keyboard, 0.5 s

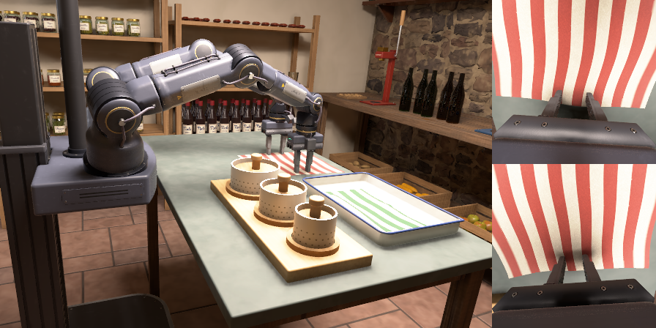R 210 404 1235, 0 100 0, 93 0 36, 32. L 133 403 1436, 0 100 0, -93 0 -36, 46. Base. Camera 417, 1 31 95, 100 -5 0

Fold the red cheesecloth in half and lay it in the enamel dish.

R> x23 L> x19
